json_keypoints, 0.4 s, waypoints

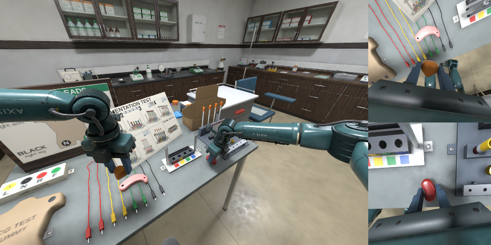R 532 -188 36, 18 12 -98, 61 -79 1, 31. L 379 162 194, 1 0 -100, -17 -99 0, 41. Base. Head -5 32. Camera 119 -8 508, 85 -8 -52, -9 -100 0
{"right": {"points": [511.2, -202.4, 153.5, 516.5, -167.4, 36.0, 548.0, -207.9, 36.6]}, "left": {"points": [378.2, 162.2, 313.5, 374.2, 131.7, 193.6, 384.3, 191.6, 193.4]}, "base": [0.0, 0.0, 0.000], "head": [-0.092, 0.550]}

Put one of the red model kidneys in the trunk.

{"right": {"points": [499.1, -199.3, 222.1, 506.5, -165.3, 104.7, 534.4, -204.9, 105.0]}, "left": {"points": [378.2, 162.3, 313.7, 374.5, 133.2, 193.8, 384.0, 190.2, 193.6]}}
